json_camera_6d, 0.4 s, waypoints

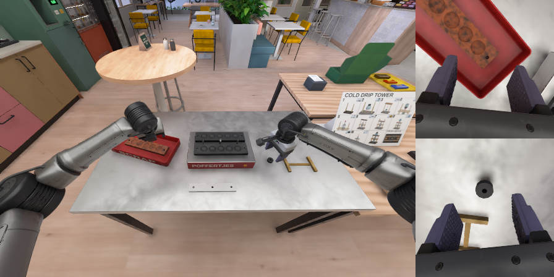R 303 63 627, 0 66 75, -36 -70 62, 64. L -233 -17 599, -15 28 95, 94 -25 22, 65. Base. Head 0 49. Camera 588, 0 -66 -75
{"right": {"position": [0.303, 0.063, 0.627], "rotation": [-0.934, 0.265, -0.239, -0.356, -0.702, 0.616], "gripper": 0.064}, "left": {"position": [-0.233, -0.017, 0.599], "rotation": [-0.295, -0.928, 0.228, 0.944, -0.247, 0.217], "gripper": 0.065}, "base": [0.000, 0.000, 0.000], "head": [-0.001, 0.851]}

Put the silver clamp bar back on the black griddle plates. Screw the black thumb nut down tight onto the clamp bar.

{"right": {"position": [0.303, 0.066, 0.630], "rotation": [-0.935, 0.264, -0.238, -0.355, -0.704, 0.615], "gripper": 0.064}, "left": {"position": [-0.174, 0.012, 0.574], "rotation": [0.095, -0.962, 0.255, 0.995, 0.080, -0.065], "gripper": 0.065}, "base": [0.000, 0.000, 0.000], "head": [-0.002, 0.851]}
